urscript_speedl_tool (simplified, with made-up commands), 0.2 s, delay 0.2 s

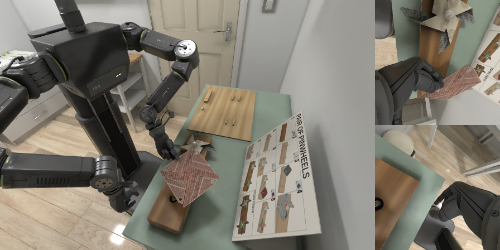R -226 599 282, 32 80 51, -42 60 -68, 8, tips 12 25 104, 13 53 106, 5 37 62, -8 34 55, -18 33 50. L -73 535 401, 55 15 -82, 2 -98 -17, 0, tips 13 -33 104, 20 -41 105, 6 -44 105, -9 -36 47, -18 -35 43. Base. Camera 1438, -4 67 74, 100 6 0

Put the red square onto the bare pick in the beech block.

right: speedl(in_tool([0.000, 0.000, 0.000, 0.00, 0.00, 0.00]), a=5)
right: rq_move(231)
right: set_thumb([0.000, 0.000, 0.000])
right: set_index([0.000, 0.000, 0.000])
right: set_middle([0.000, 0.000, 0.000])
right: set_ring([0.000, 0.000, 0.000])
right: set_little([0.000, 0.000, 0.000])
left: speedl(in_tool([-0.067, -0.033, 0.013, 0.00, -0.10, 0.04]), a=5)
left: rq_move(255)
left: set_thumb([0.000, 0.000, 0.000])
left: set_index([0.000, 0.000, 0.000])
left: set_middle([0.000, 0.000, 0.000])
left: set_ring([0.000, 0.000, 0.000])
left: set_little([0.000, 0.000, 0.000])
set_base([0.000, 0.000, 0.00])
